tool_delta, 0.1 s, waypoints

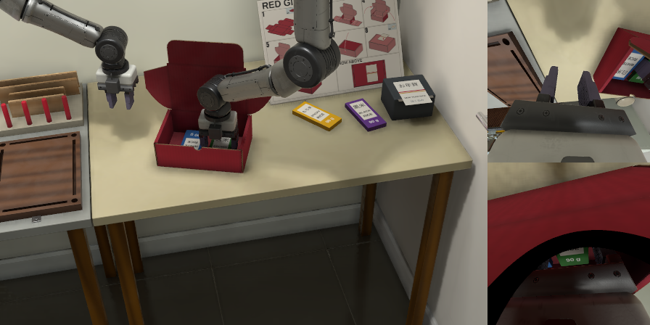R -105 1193 1496, 0 100 0, 99 0 -17, 71. L -361 1074 1547, 0 100 0, 99 1 -16, 36. Base. Camera 1216, -2 64 77, 100 3 0

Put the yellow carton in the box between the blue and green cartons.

R500503438500500500505 L500500500500500500500 B500500500
